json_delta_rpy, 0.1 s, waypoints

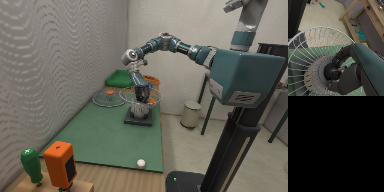R 452 -52 146, 1 0 -100, -70 72 0, 43, tips 14 17 124, 24 75 125, 6 75 125, -10 43 56, -22 41 51. Base. Camera 420 621 464, 2 -91 -42, -99 -6 8

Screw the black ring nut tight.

{"arm": {"position": {"x": -0.2, "y": 0.1, "z": -0.2}, "rotation": {"roll": -0.2, "pitch": 0.2, "yaw": 40.9}, "grip": 0.49, "thumb": {"thumb_x": 1.1, "thumb_y": -1.1, "thumb_z": 0.0}, "index": {"index_x": 0.0, "index_y": 2.0, "index_z": 0.0}, "middle": {"middle_x": 0.0, "middle_y": 2.8, "middle_z": 0.1}, "ring": {"ring_x": 0.1, "ring_y": -2.1, "ring_z": 4.7}, "little": {"little_x": 0.4, "little_y": -2.4, "little_z": 4.4}}, "base": {"forward": -0.7, "left": 0.7, "turn_left": 0.0}}
